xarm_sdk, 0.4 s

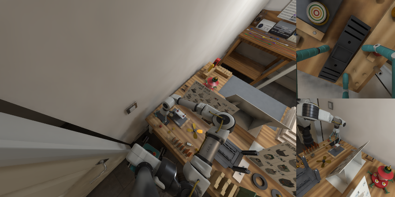R 411 84 30, -12 2 -99, -97 20 12, 87, tips 0 -50 199, 43 25 199, -44 25 200. Base. Camera 85 31 1024, 39 26 -88, 54 -84 0
arm.set_servo_cartesian([410.6, 84.2, 30.4, 172.9, -0.3, -101.8])
arm.set_gripper_position(425)
arm.move_thumb(0.0, -50.0, 199.4)
arm.move_index(43.3, 25.2, 199.4)
arm.move_middle(-43.6, 25.1, 199.5)
base.move(0.0, 0.0, 0.0)

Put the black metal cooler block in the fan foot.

arm.set_servo_cartesian([409.5, 84.4, 19.0, 173.0, -0.2, -101.8])
arm.set_gripper_position(428)
arm.move_thumb(0.0, -50.3, 199.4)
arm.move_index(43.6, 25.5, 199.4)
arm.move_middle(-43.8, 25.3, 199.6)
base.move(0.0, 0.1, 0.0)
